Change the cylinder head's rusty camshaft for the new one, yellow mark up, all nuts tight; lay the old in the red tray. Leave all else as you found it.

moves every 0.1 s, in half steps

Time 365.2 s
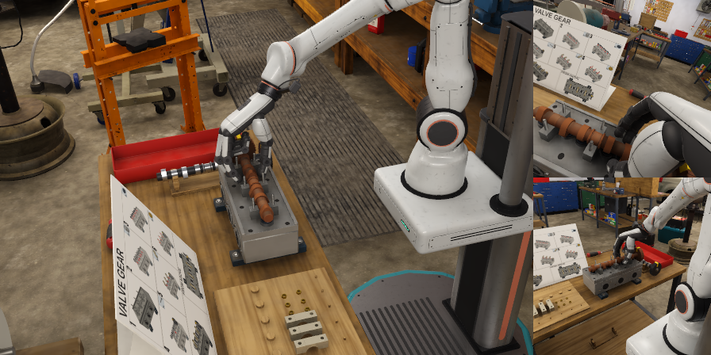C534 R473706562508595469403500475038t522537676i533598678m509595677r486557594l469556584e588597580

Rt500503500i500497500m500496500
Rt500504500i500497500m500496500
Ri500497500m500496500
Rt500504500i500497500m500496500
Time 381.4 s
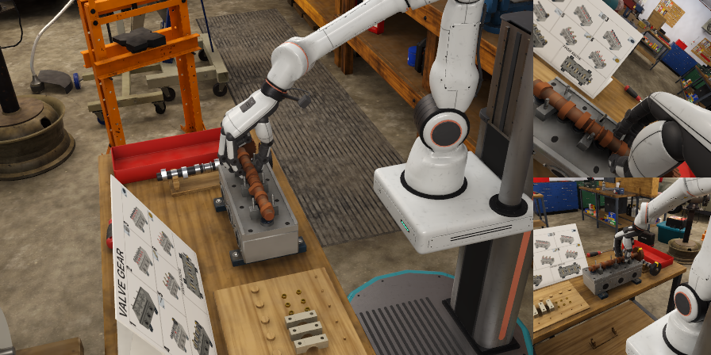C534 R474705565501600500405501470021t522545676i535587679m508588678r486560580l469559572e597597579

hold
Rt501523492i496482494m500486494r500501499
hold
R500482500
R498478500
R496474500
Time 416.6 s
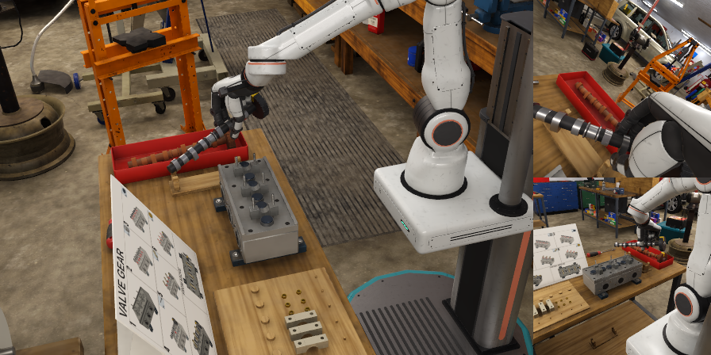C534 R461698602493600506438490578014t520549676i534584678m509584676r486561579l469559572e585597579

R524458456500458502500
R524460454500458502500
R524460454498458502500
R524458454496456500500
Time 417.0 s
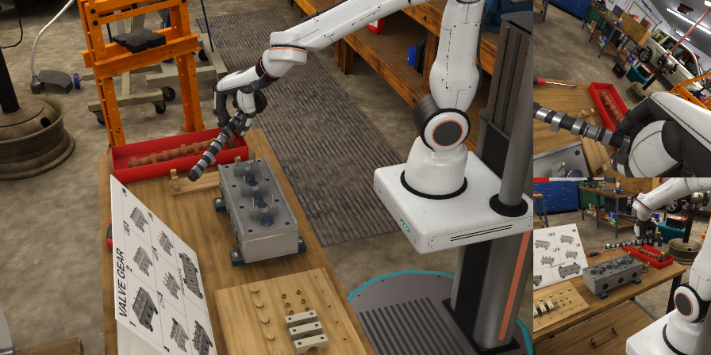C534 R465692592491599505417490554014t520549676i534584678m509584676r486561579l469559572e599597579

R524460454496456500500i497489496
R522464454498456502500
R520472450496458500500
R518480446496456500500
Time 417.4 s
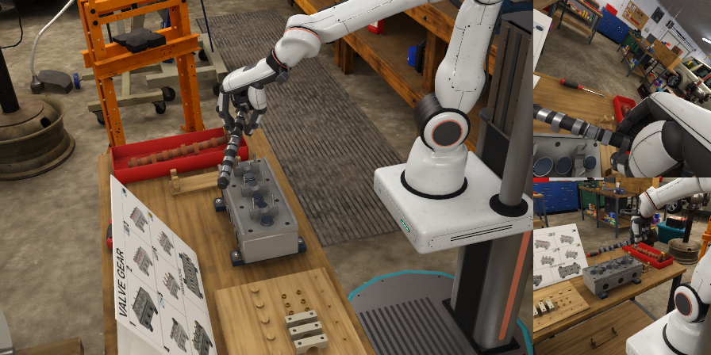C534 R470687582490600502403490524013t520549676i534585678m509584676r486561579l469559572e609598579

R518492442496456500500
R518504440496458500500
R514518444494460502500
R512530450494464500500t502524492i497484495m500492497
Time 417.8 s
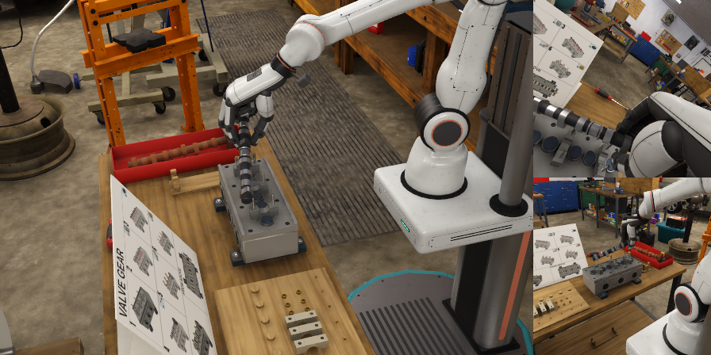C534 R473689570490599499401490492010t519551675i533585678m509582675r486561579l469559572e611599579

R512538460494476500500
R512544466
R506524482
R504502488
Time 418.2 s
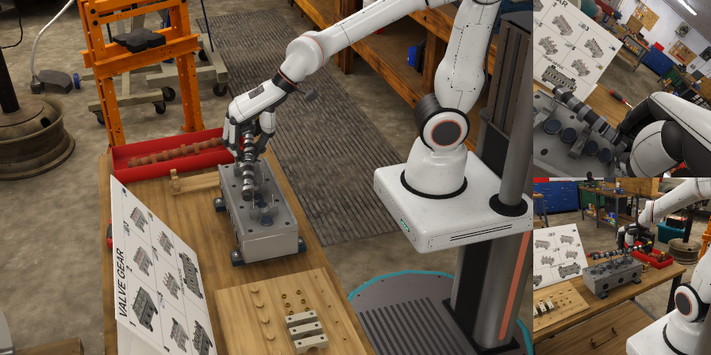C534 R474698566490599497402490482004t515554674i533584678m509577674r486561579l469559572e607598579

hold
hold
hold
R502490492
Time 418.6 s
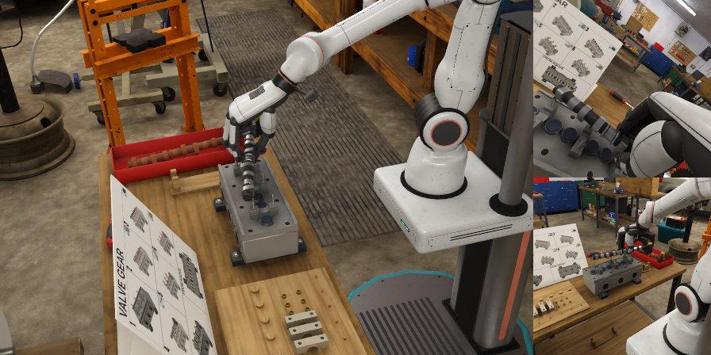C534 R474698566490599496402489482005t515554674i533584678m509577674r486561579l469559572e607598579

R502490494
R500490496
R500490500
R500488502
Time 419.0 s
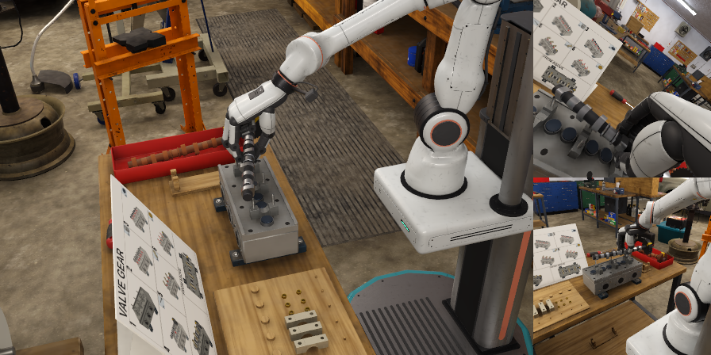C534 R474698567490599496402489482005t516554674i533584678m509577674r486561579l469559572e607598578

R500488502
R500492506m499495498
R500492508
Ri499494498m499489494
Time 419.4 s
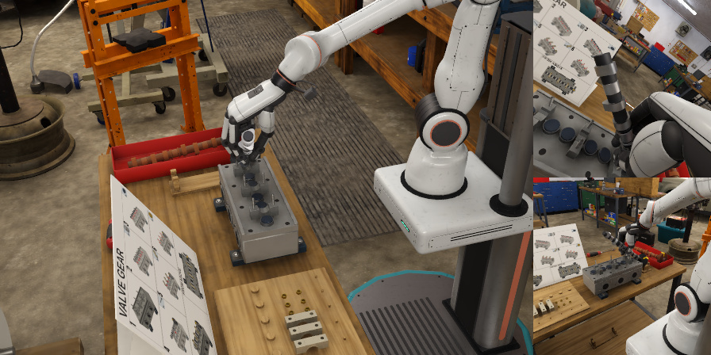C534 R473698568490599495402489482000t521560673i532574675m508579676r486561579l469559572e606598578

Rt500514495i500497500m499489495
Rt503514494i499493498m500493497
Rt503514495
R502496502t503515494i499492497m500493497
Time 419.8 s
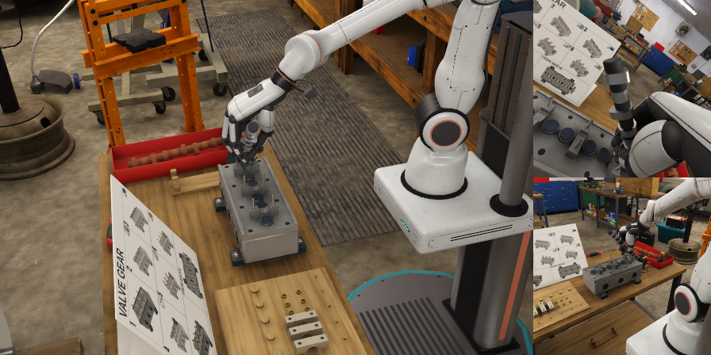C534 R474697568490599495402490482000t522561673i532574676m508578675r486561579l469559572e606598578

R502498500i499492498
R502498496t502516494
R500500494m500492497
R500498494t502517494i498492497
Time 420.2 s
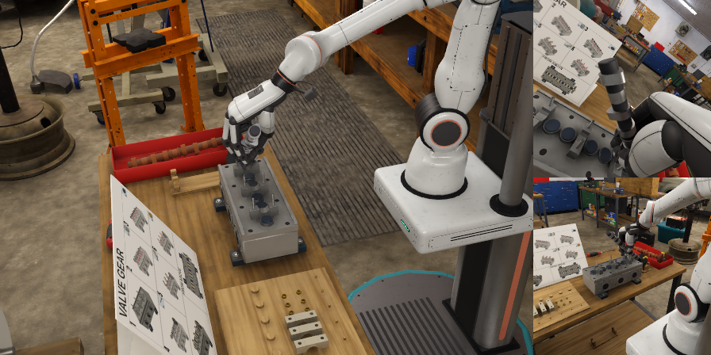C534 R474698567490599496402490482000t522560673i533573676m509577675r486561579l469559572e606598578

R500498494t502518493
R500498496t502519493i498491497m499492496
R500498496
R500496494
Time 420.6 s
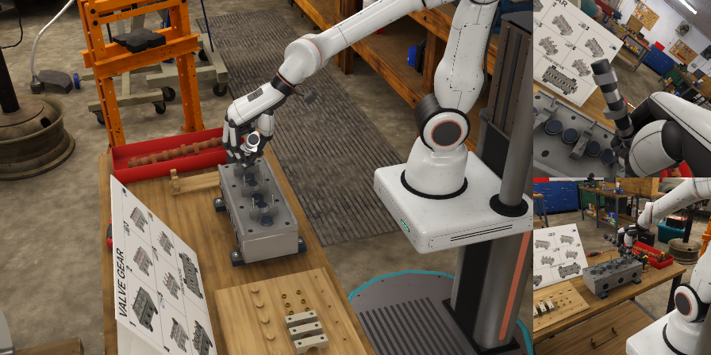C534 R474699566491599495402490482000t522561674i532573677m509576676r486561579l469559572e606598579

R500496494
R500496494t503520492
R500496494i498490496
R500496494
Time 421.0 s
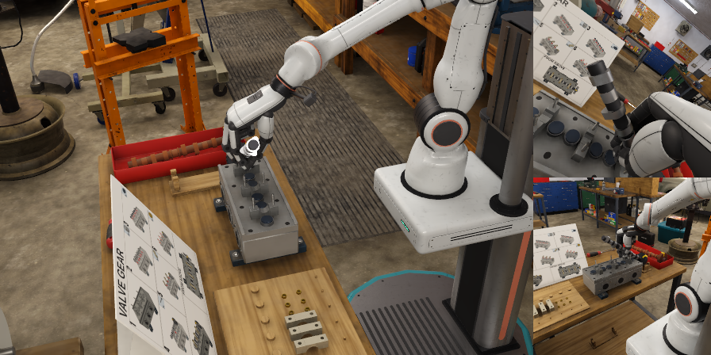C534 R473700564491599495402490482000t521561674i532573677m509576676r486561579l469559572e605598579

hold
hold
hold
R502494500
R502496498
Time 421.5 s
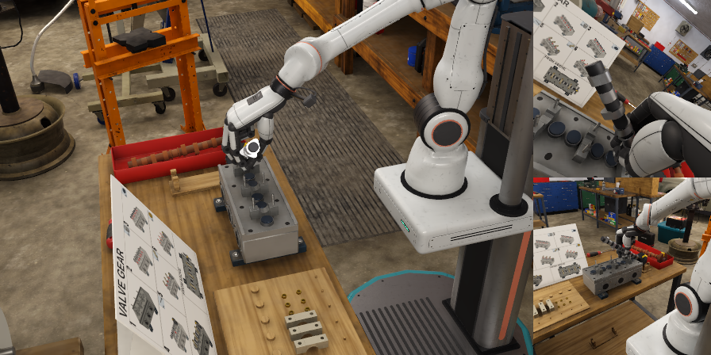C534 R473700564490599495402490482000t521561674i532573677m509576676r486561579l469559572e605598579

R502498498
R502498498m500493497
R502500498
R502500498
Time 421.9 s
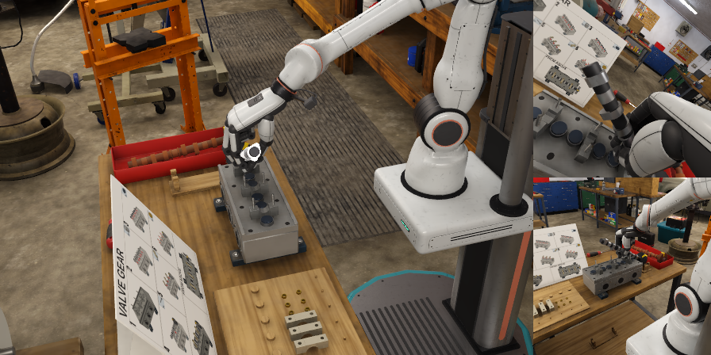C534 R473701563490599496402490482000t521561674i532573677m509575676r486561579l469559572e604598579

R502500498m499493496
Ri498489496
hold
R500494502
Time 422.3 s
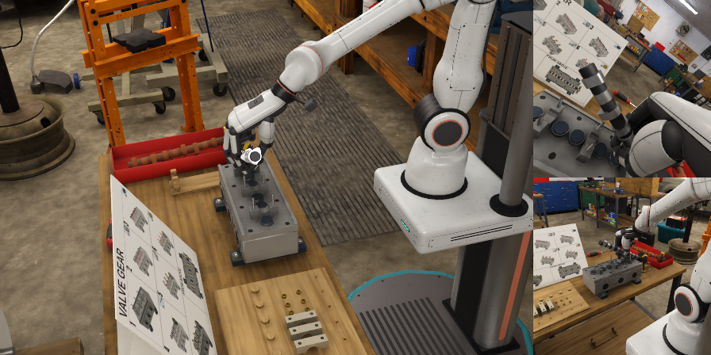C534 R474702563490599496402490482000t521561674i533573677m509574675r486561579l469559572e604598579

hold
R500494500
R502496498
R502496496
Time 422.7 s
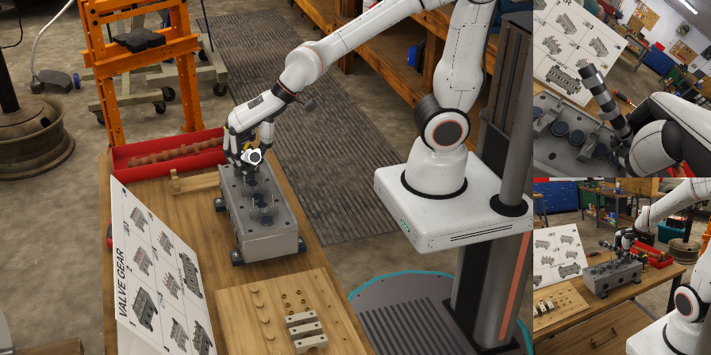C534 R474702562490599496402490482000t522561674i533573677m509574675r486561579l469559572e604597579

R502496496
R502496496
R502496496
R502496494
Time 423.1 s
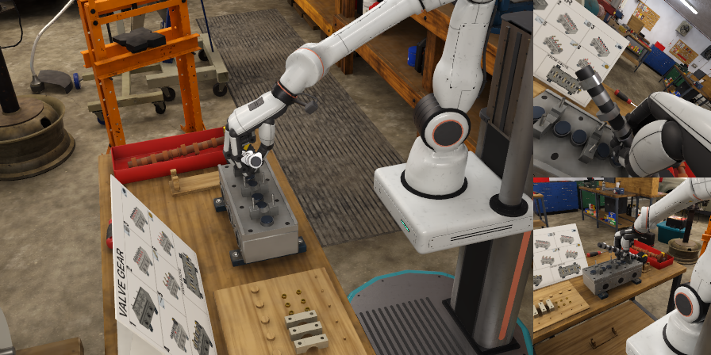C534 R474703562490599496402490482000t521561674i533573677m509574675r486561579l469559572e604597579

R502496494
R504496494
R504496494
R504498494
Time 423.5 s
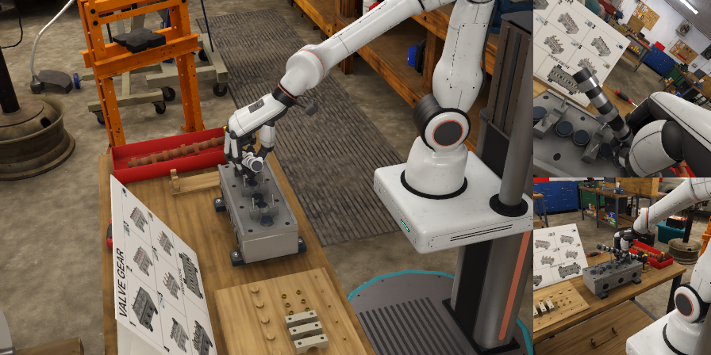C534 R474704561490599495402490482000t521561674i533573677m508573675r486561579l469559572e604597579

R502498494
R502498494t504519492
R502496496
R502496496
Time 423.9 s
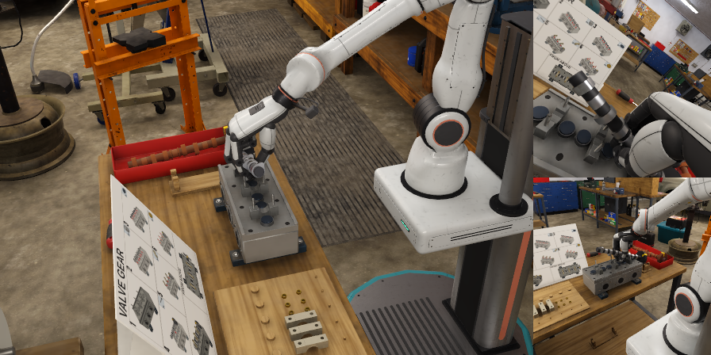C534 R474705560491599495402490482000t522561674i533573677m508573675r486561579l469559572e603597579

R502494496i497488495
hold
hold
hold
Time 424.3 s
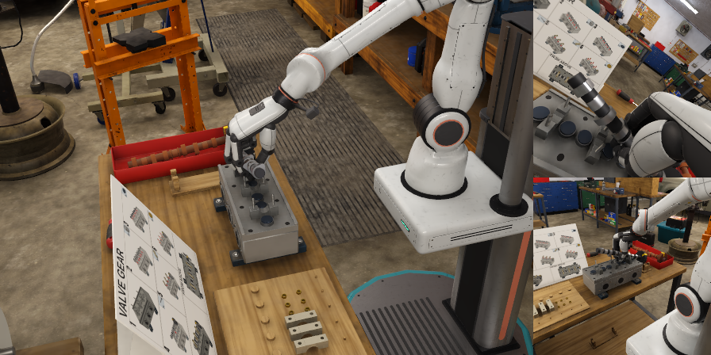C534 R474705560490599496402490482000t522561674i533573677m508573674r486561579l469559572e603597579

R502490500500500500500
hold
Rt502519493
hold
